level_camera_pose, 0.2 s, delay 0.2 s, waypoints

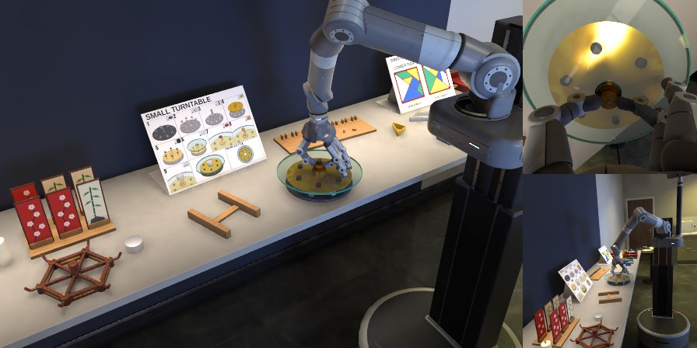R 173 892 1486, 5 100 -2, 92 -5 -38, 22, tips 0 -26 158, 30 95 176, 0 20 159, -30 97 176. Base. Camera 972, -2 53 85, 100 4 0
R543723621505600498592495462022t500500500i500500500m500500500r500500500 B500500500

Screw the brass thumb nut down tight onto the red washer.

R543723621501600494529494404007t500519490m500471483
